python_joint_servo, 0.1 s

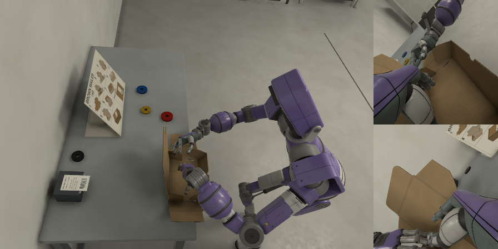R joints 41 36 -24 95 139 -28 -8, 536 -89 893, 6 99 10, 100 -6 0, 33, tips 16 35 124, 20 75 129, 4 91 126, -10 97 122. L joints 81 30 -45 96 73 -79 -44, 538 57 868, 17 4 -98, -4 100 3, 96, tips 15 12 123, 21 -106 124, 4 -106 125, -13 -107 122. Torso joints 374. Base. Camera 684 690 2054, -11 -63 -77, -99 4 11
right.servo_j([0.708, 0.634, -0.427, 1.650, 2.433, -0.485, -0.137])
right.gripper.move(0.033)
right.move_thumb(0.016, 0.035, 0.124)
right.move_index(0.020, 0.075, 0.129)
right.move_middle(0.004, 0.091, 0.126)
right.move_ring(-0.010, 0.097, 0.122)
left.servo_j([1.416, 0.530, -0.793, 1.670, 1.283, -1.383, -0.775])
left.gripper.move(0.096)
left.move_thumb(0.015, 0.012, 0.123)
left.move_index(0.021, -0.106, 0.124)
left.move_middle(0.004, -0.106, 0.125)
left.move_ring(-0.013, -0.107, 0.122)
torso.move(0.374)
base.move(0.000, 0.000, 0.000)

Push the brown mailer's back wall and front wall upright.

right.servo_j([0.709, 0.628, -0.427, 1.641, 2.432, -0.490, -0.140])
right.gripper.move(0.041)
right.move_thumb(0.015, 0.020, 0.125)
right.move_index(0.021, 0.076, 0.126)
right.move_middle(0.004, 0.077, 0.126)
right.move_ring(-0.012, 0.075, 0.122)
left.servo_j([1.434, 0.564, -0.766, 1.833, 1.321, -1.470, -0.607])
left.move_index(0.021, -0.105, 0.124)
left.move_ring(-0.013, -0.107, 0.121)
